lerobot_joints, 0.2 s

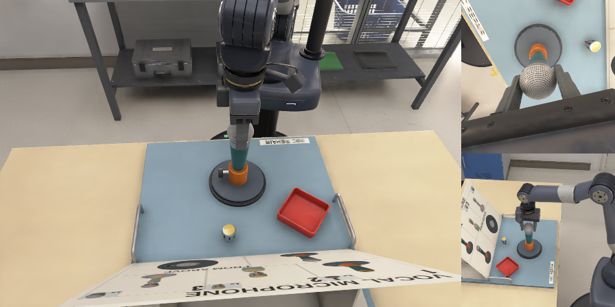R joints 5 29 77 0 74 -105, 524 -40 175, 0 0 -100, 99 17 0, 50. Torso joints 455. Camera 957 -11 606, -66 -7 -75, -13 99 2
{"j1.pos": 5.0, "j2.pos": 29.2, "j3.pos": 77.2, "j4.pos": -0.1, "j5.pos": 73.7, "j6.pos": -104.6, "grip.pos": 45, "t1.pos": 455.0}

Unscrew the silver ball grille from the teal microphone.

{"j1.pos": 5.1, "j2.pos": 29.2, "j3.pos": 77.3, "j4.pos": 0.1, "j5.pos": 73.4, "j6.pos": -130.6, "grip.pos": 37, "t1.pos": 454.9}
